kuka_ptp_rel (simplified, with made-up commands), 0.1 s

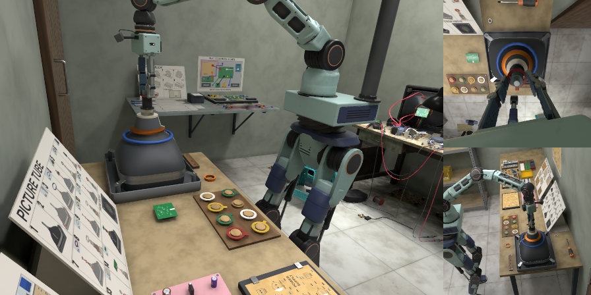R joints 0 54 -38 60 31 75 -46, 636 -190 318, 0 0 -100, 22 -98 0, 47. Torso joints 425. Base. Camera 857 801 480, -44 -83 -34, -89 45 6

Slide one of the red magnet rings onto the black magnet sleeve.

PTP_REL {A1 -0.01, A2 0.12, A3 0.09, A4 0.09, A5 0.00, A6 -0.21, A7 0.02}
GRIP(36.9)
